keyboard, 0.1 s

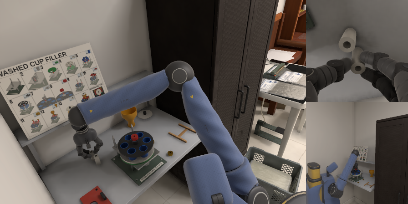R -404 779 772, -7 99 16, -92 0 -40, 12, tips 0 -19 176, 15 14 178, -15 17 178. Base. Camera 838, -5 54 84, 100 10 0

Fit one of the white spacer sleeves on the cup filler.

> d2 r10 q1 x12
